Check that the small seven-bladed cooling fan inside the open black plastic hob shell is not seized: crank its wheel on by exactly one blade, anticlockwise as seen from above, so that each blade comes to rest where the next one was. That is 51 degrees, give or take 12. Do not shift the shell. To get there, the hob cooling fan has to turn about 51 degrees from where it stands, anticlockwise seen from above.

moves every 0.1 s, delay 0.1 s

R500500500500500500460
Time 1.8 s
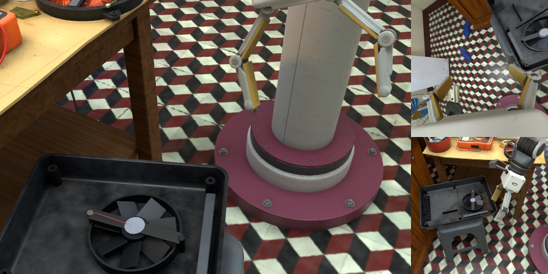C544 R536593357520585451412537529144

R494504500501502501460
R486510501502506502460
R473520501504511503500
R461528502505515505460
R451534502506519505460
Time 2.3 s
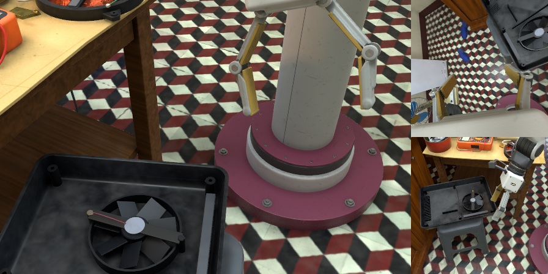C544 R533596357516586452413535534116

R446536503507521506460
R445537503507522505460
R445537503507522505460
R446537503506522505460
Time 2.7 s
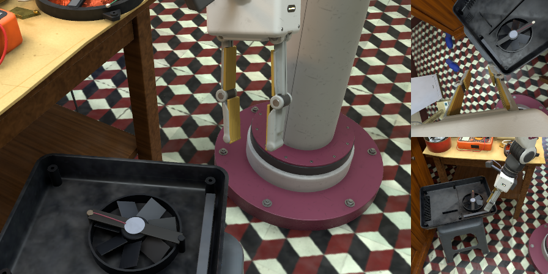C544 R517607357502590456420528554045

R447537503506523504468
R449537503505523503500
R452537502504523502500
R460534502503521501500
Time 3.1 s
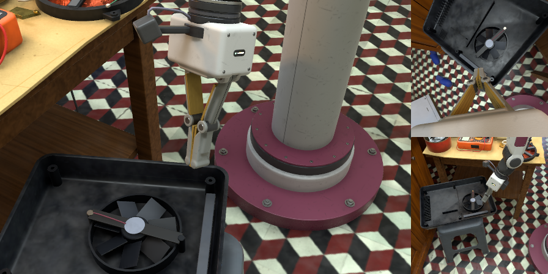C544 R499619358488592464435521573000

R468528501503518500500
R479519501502512500500
R489510500501507500500
hold
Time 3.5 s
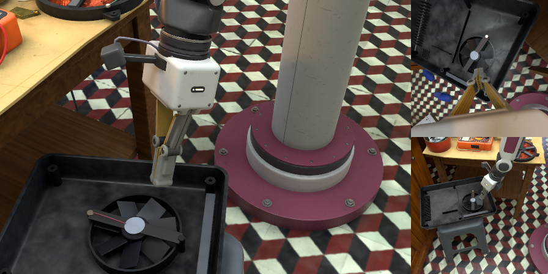C544 R488629359482594470452518586000

hold
hold
R499502499
R497513496
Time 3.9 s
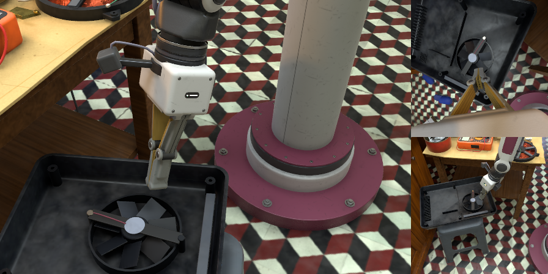C544 R487630359481594471454518587000

R494524493
R494530494
R496527495
R498520498
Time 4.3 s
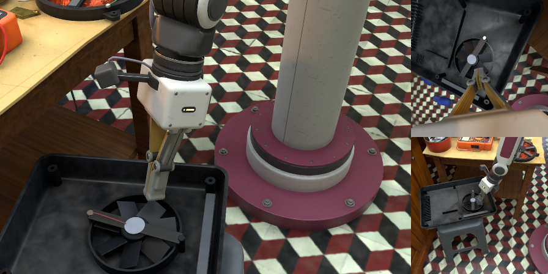C544 R486636357481594471454517587000

R499513500
R495507502499501501500
R490503504500502501500
R486501505500503501500
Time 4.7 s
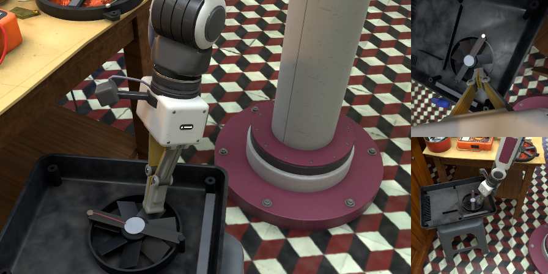C544 R485641357481594471454518587000

R485500505500503500500
R484500504500503500500
R484500502
R484500500500502500500
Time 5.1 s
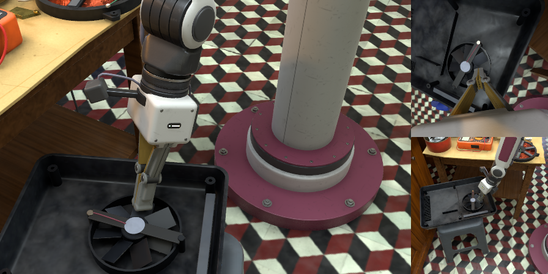C544 R480641358479594471457517589000

R484500499500502500500
R486500499500502500500
R489500498500502500500
R493496499
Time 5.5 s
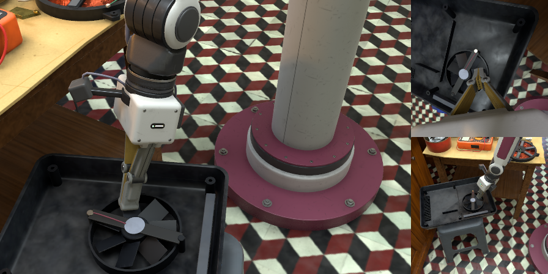C544 R475641358479594472459517589000

R497491499
R498482500
R499474500
R500468500
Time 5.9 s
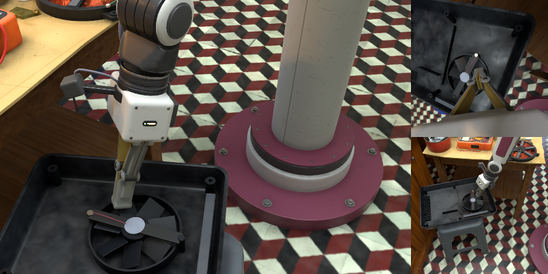C544 R473639358478594472460517590000

R500466500
R500474500
hold
hold
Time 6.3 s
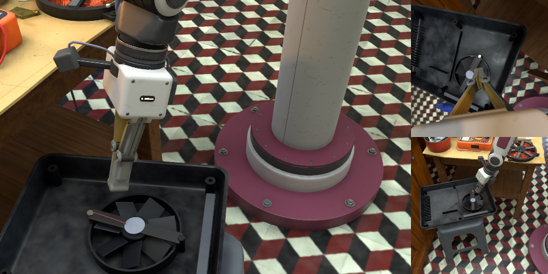C544 R473629358478593472460518590000

hold
hold
R502483503500500500540
R505466506500500500540
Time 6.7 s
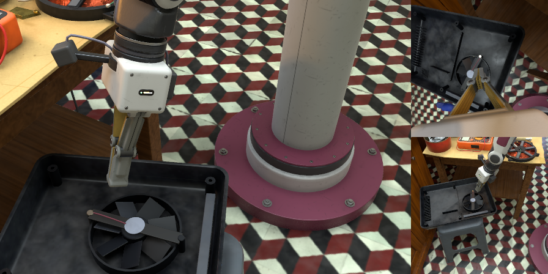C544 R473628358478594472460517590000

R507447509500500500540
R509440510500500500540
R509442510500500500540
R508450509500500500540
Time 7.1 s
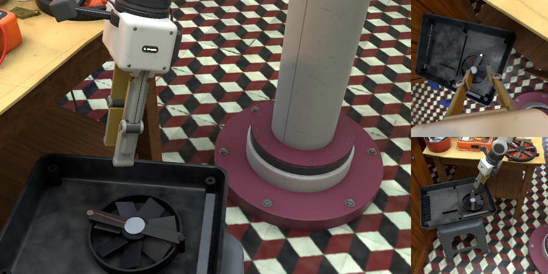C544 R476612361478593472460518590045

R505467506501500500540
R502482503501500499520
R501494501
hold
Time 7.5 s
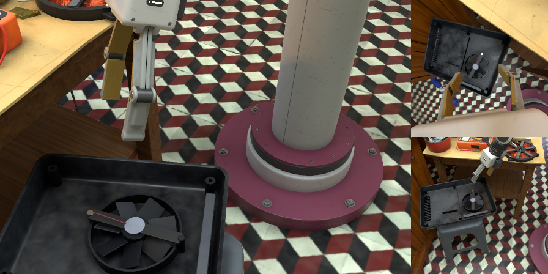C544 R477601363478593472460518590099

R500500500500500500500
R500500500
hold
hold
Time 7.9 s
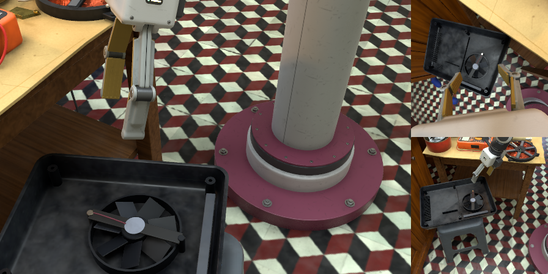C544 R477601363478593472460517590099

hold
hold
hold
hold
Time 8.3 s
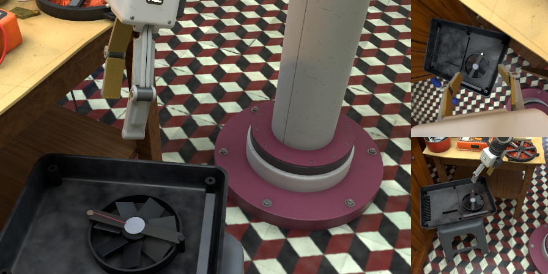C544 R477601363478593472460518590099

hold
hold
hold
hold
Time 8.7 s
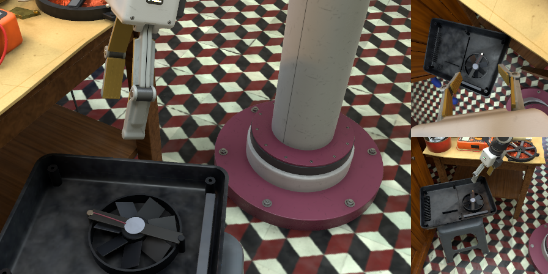C544 R477601363478593472460517590099

done
